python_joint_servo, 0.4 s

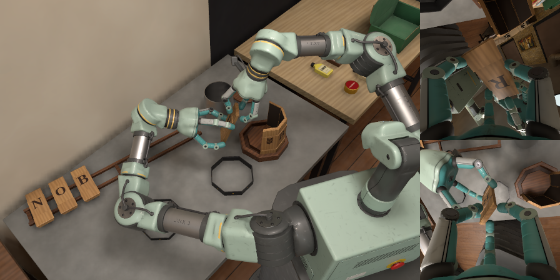R joints 115 -2 -83 81 -101 100 -19, 438 164 300, 8 28 -96, -25 -92 -29, 32, tips 0 -23 147, 21 12 147, -22 13 146. L joints 61 56 -47 91 -70 104 -12, 444 202 227, -25 -92 -31, 97 -26 0, 79, tips 0 38 148, 44 -28 146, -43 -28 146. Torso joints 311. Base. Camera -250 421 1131, 59 -14 -80, -28 -96 -3
right.servo_j([2.001, -0.032, -1.444, 1.416, -1.760, 1.742, -0.336])
right.gripper.move(0.032)
right.move_thumb(0.000, -0.023, 0.147)
right.move_index(0.021, 0.012, 0.147)
right.move_middle(-0.022, 0.013, 0.146)
left.servo_j([1.067, 0.974, -0.813, 1.581, -1.219, 1.810, -0.205])
left.gripper.move(0.079)
left.move_thumb(0.000, 0.038, 0.148)
left.move_index(0.044, -0.028, 0.146)
left.move_middle(-0.043, -0.028, 0.146)
torso.move(0.311)
base.move(0.000, 0.000, 0.000)

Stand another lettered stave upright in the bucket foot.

right.servo_j([1.996, -0.033, -1.445, 1.423, -1.764, 1.734, -0.326])
right.gripper.move(0.020)
right.move_thumb(0.000, -0.015, 0.147)
right.move_index(0.014, 0.008, 0.147)
right.move_middle(-0.018, 0.010, 0.146)
left.servo_j([1.068, 0.973, -0.813, 1.581, -1.219, 1.810, -0.204])
left.gripper.move(0.064)
left.move_thumb(0.000, 0.030, 0.146)
left.move_index(0.043, -0.023, 0.146)
left.move_middle(-0.043, -0.024, 0.146)
